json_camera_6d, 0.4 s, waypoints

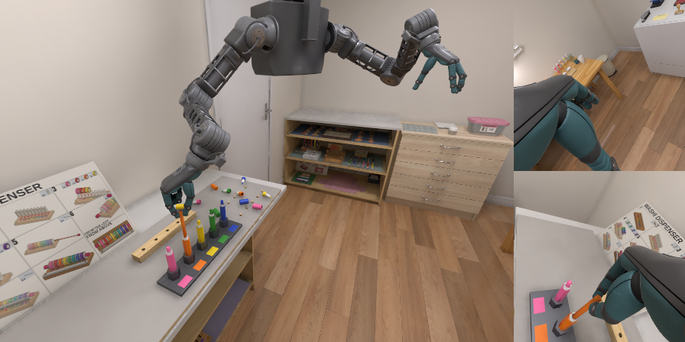R -209 114 632, -1 92 39, -92 15 -37, 0, tips 15 36 124, 17 56 126, 6 44 67, -10 41 59. L 605 -283 786, 1 90 43, -56 -35 75, 96, tips 15 12 123, 21 -106 124, 4 -106 125, -13 -107 122. Base. Camera 570, -1 -90 -43
{"right": {"position": [-0.209, 0.114, 0.632], "rotation": [0.401, 0.357, -0.844, -0.916, 0.146, -0.373], "gripper": 0.000, "thumb": [0.015, 0.036, 0.124], "index": [0.017, 0.056, 0.126], "middle": [0.006, 0.044, 0.067], "ring": [-0.010, 0.041, 0.059]}, "left": {"position": [0.605, -0.283, 0.786], "rotation": [-0.828, 0.252, -0.502, -0.561, -0.352, 0.749], "gripper": 0.096, "thumb": [0.015, 0.012, 0.123], "index": [0.021, -0.106, 0.124], "middle": [0.004, -0.106, 0.125], "ring": [-0.013, -0.107, 0.122]}, "base": [0.000, 0.000, 0.000]}

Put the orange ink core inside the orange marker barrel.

{"right": {"position": [-0.209, 0.119, 0.634], "rotation": [0.400, 0.357, -0.844, -0.916, 0.146, -0.373], "gripper": 0.001, "thumb": [0.017, 0.042, 0.123], "index": [0.017, 0.050, 0.124], "middle": [0.006, 0.044, 0.067], "ring": [-0.010, 0.041, 0.059]}, "left": {"position": [0.605, -0.283, 0.786], "rotation": [-0.827, 0.252, -0.502, -0.562, -0.351, 0.749], "gripper": 0.096, "thumb": [0.015, 0.012, 0.123], "index": [0.021, -0.106, 0.124], "middle": [0.004, -0.106, 0.125], "ring": [-0.013, -0.107, 0.122]}, "base": [0.000, 0.000, 0.000]}
